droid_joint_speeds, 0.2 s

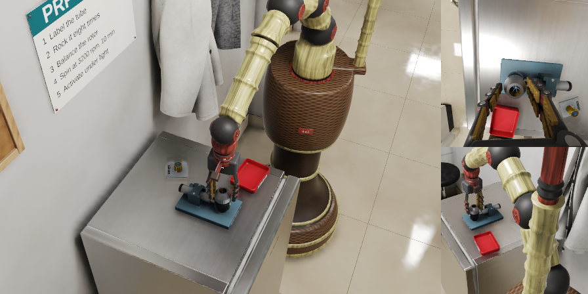R joints 24 38 21 68 0 52 166, 680 -283 102, 0 1 -100, -17 -99 -1, 60. Torso joints 271. Base. Camera 1717 -182 1336, -71 -8 -70, -12 99 2

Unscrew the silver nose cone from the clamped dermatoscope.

[0.00, 0.00, 0.00, 0.00, 0.00, 0.00, 0.00, 0.70, 0.000, 0.000, 0.000, 0.00]
